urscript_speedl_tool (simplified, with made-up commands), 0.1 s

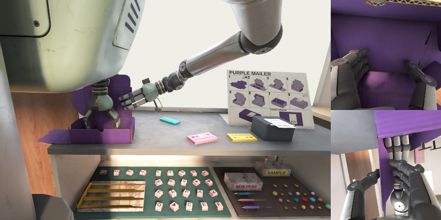R -163 182 728, -91 40 -12, 9 -8 -99, 23, tips 0 -18 144, 23 16 146, 0 22 146, -23 25 146. L -247 288 678, 2 100 -3, -100 2 -9, 84, tips 0 52 145, 23 -49 146, 0 -50 147, -23 -50 147. Base. Camera 1029, 1 28 96, 100 -4 0

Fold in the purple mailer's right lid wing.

right: speedl(in_tool([-0.002, -0.001, 0.004, -0.01, 0.01, 0.03]), a=5)
right: rq_move(246)
right: set_thumb([0.000, 0.017, -0.007])
right: set_index([0.000, -0.014, -0.001])
right: set_middle([0.000, 0.000, 0.000])
right: set_ring([0.000, 0.000, 0.000])
left: speedl(in_tool([0.000, 0.000, 0.000, 0.00, 0.00, 0.00]), a=5)
left: rq_move(85)
left: set_thumb([0.000, 0.000, 0.000])
left: set_index([0.000, 0.000, 0.000])
left: set_middle([0.000, 0.000, 0.000])
left: set_ring([0.000, 0.000, 0.000])
set_base([0.000, 0.000, 0.00])
